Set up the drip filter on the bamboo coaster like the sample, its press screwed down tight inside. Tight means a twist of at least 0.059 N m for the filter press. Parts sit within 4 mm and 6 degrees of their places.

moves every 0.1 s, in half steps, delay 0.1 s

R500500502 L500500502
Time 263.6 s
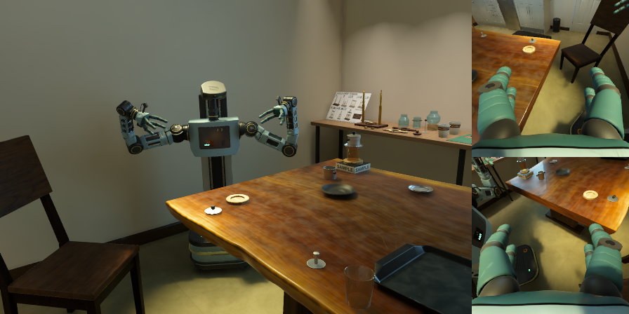C515 R393585746585548478470509405112t519434631i519566631m481566631r481434631e341619804 L548586772440536429423500564112t519566631i519434631m481434631r481566631e582641824

R500496502 L500496502
R500488502e500488500 L500488502e500488500
R500474502e500476500 L500474502e500476500
R500460502e500460500 L500460502e498462500
R500446502e500448498 L500446502e500448500
R500434502e502440494 L500434502e504436500
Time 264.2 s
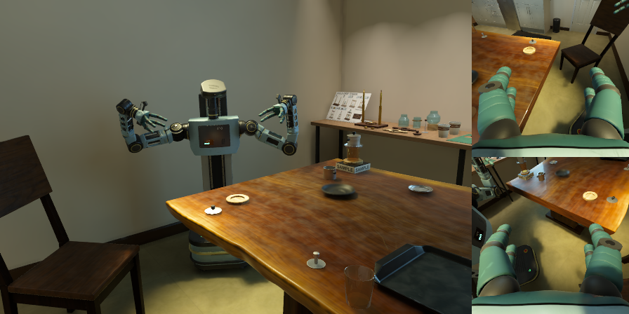C515 R393582746585548478470509405112t519434631i519566631m481566631r481434631e341616804 L548583772440537429423500564112t519566631i519434631m481434631r481566631e582638824

R500430502e503436492 L500430502e506430500
R500434502e502438494 L500434502e504436500
R500438502e500442498 L500440502e502440500
R500444502e500446500 L500446502e500446500
R500446502e500446500 L500446502e500446500
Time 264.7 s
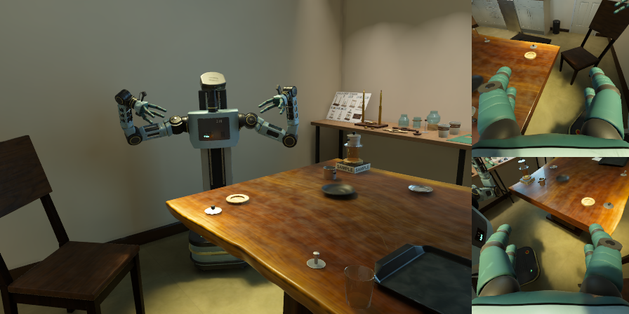C515 R393569746585548478470509405112t519434631i519566631m481566631r481434631e341604803 L548570772440537429423500564112t519566631i519434631m481434631r481566631e583625824

R500448502e500448502 L500446502e498448500
R500444502e500444500 L500442504e500444500
R500444502e500446500 L500444504e498446500
R500442504e500444500 L500442504e500444500
R502444504e500444500 L500444502e500446500
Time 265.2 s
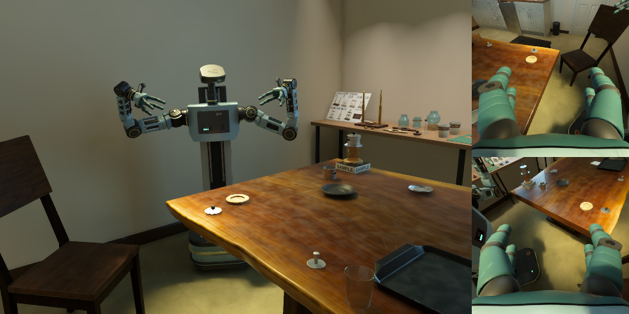C515 R393556746585548478470509405112t519434631i519566631m481566631r481434631e341590803 L548558772440537429423500564112t519566631i519434631m481434631r481566631e583611824

R502444502e500444500 L500444502e500444500
R500442502e500444498 L500444502e500444500
R500444502e500444498 L500444502e500446500
R500446502e500448500 L500446502e498448500
R500452502e498450506 L500452502e496452500
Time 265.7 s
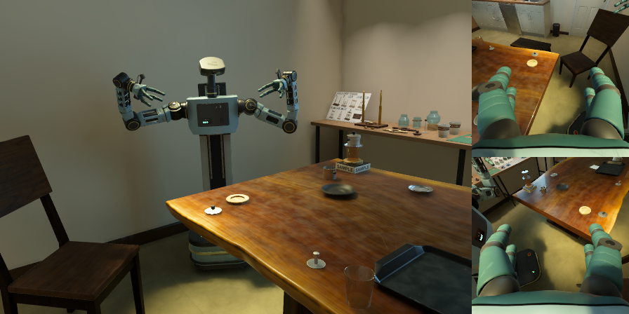C515 R393546746585548478470509405112t519434631i519566631m481566631r481434631e341581803 L548547772440537429423500564112t519566631i519434631m481434631r481566631e583602824

R500460502e497456508 L500462502e492462499
R500474504e497470508 L500474502
hold
hold
hold
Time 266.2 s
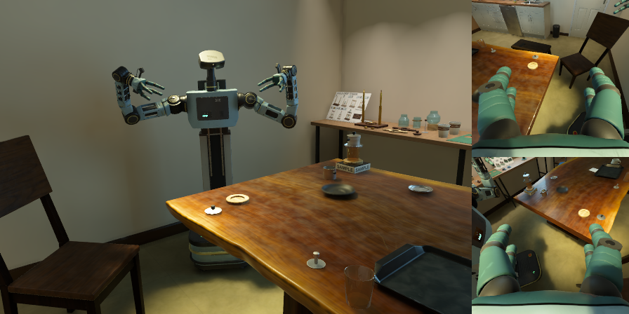C515 R393539746585548478470509405112t519434631i519566631m481566631r481434631e341573804 L548540772440536428423500564112t519566631i519434631m481434631r481566631e582595824

hold
hold
R500498502 B501500501
B506501503
B513501506
B520502509
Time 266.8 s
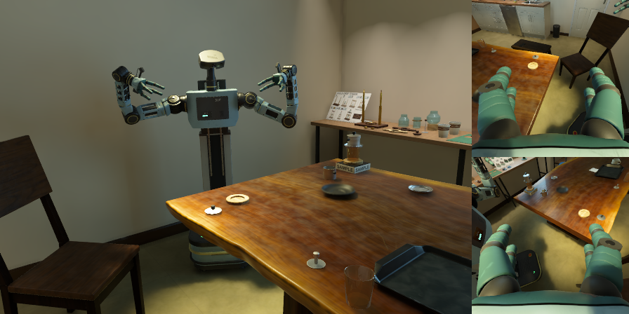C515 R394539746585548478470509405112t519434631i519566631m481566631r481434631e341573803 L548540772441536428423501564112t519566631i519434631m481434631r481566631e582595823

B526502512
B532503514
L502500500 B537504517
B543505520
B548506522
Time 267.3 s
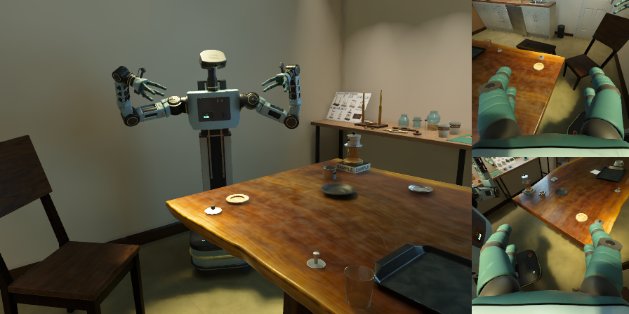C515 R400539728586548482475509404112t519434631i519566631m481566631r481434631e346573783 L554540761444537426420501560112t519566631i519434631m481434631r481566631e585595815

B553506524
B556506526
B559507528
B562508529
B564508530
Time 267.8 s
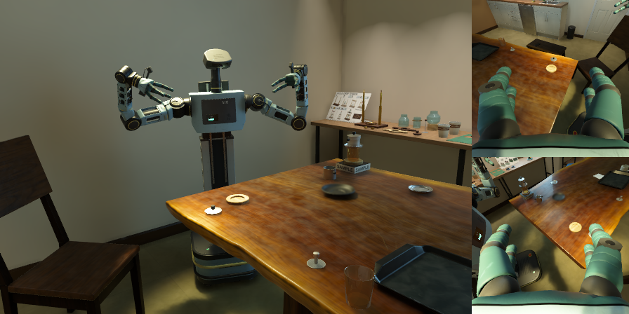C515 R417539694587548490483509402112t519434631i519566631m481566631r481434631e357573745 L567540742451537421415500553112t519566631i519434631m481434631r481566631e593595798

B565507530
B565507530
B565508530
B564508530
B563507529
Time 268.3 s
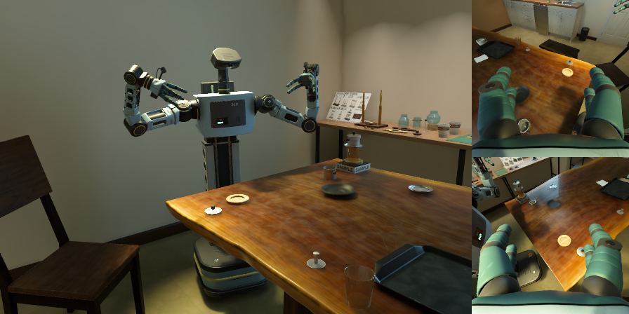C515 R441539656588548500494509401112t519434631i519566631m481566631r481434631e376573700 L585540720460537416410500543112t519566631i519434631m481434631r481566631e604595779

B560507528
B557507526
B553506525
B549505523
B545505521
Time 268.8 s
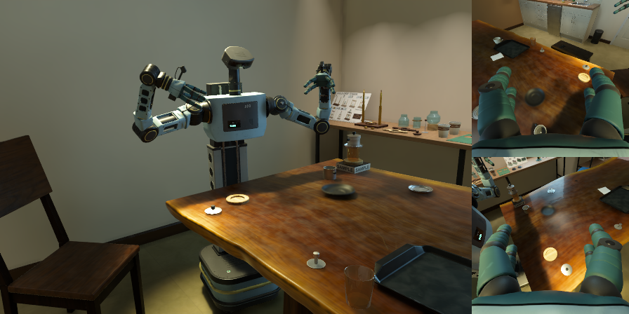C515 R467539624587548509505509401112t519434631i519566631m481566631r481434631e397573661 L603540702469537412406500534112t519566631i519434631m481434631r481566631e616595763

B540505518
B533504515
B527503513
B521502510
B515501507
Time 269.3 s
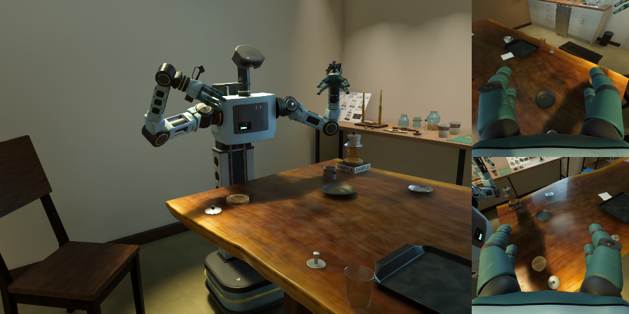C515 R485539605587548514511509401112t519434631i519566631m481566631r481434631e413573637 L616540692474537411404500528112t519566631i519434631m481434631r481566631e625595753

B508500503
hold
hold
hold
hold
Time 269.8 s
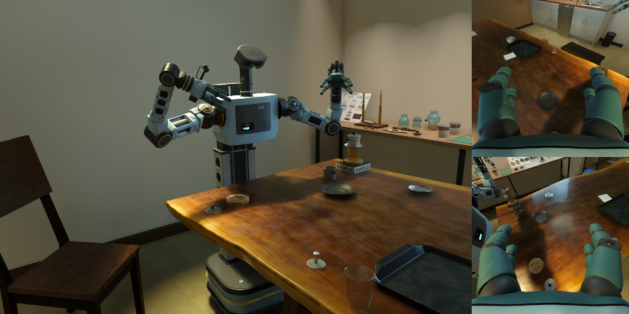C515 R488539602586548515512509401112t519434631i519566631m481566631r481434631e416573633 L618540690476536410404500526112t519566631i519434631m481434631r481566631e627595751

hold
hold
hold
hold
L510514497502496500500
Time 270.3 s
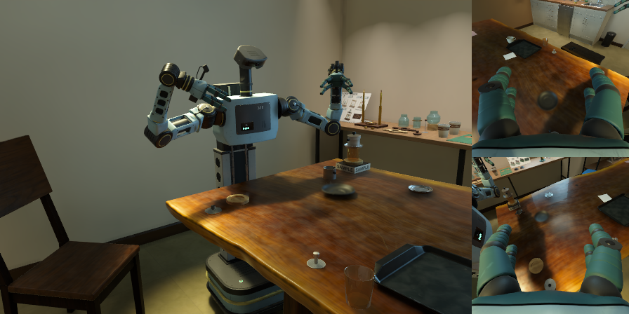C515 R488539602586548515512509401112t519434631i519566631m481566631r481434631e416573633 L618540690476537410404500526112t519566631i519434631m481434631r481566631e627595751

L525532490504492498500
L545558479506486498500e475534518
L564578470510480499500e466542524
L576592467512474499500e462546524
L582600465512472497500e461546517
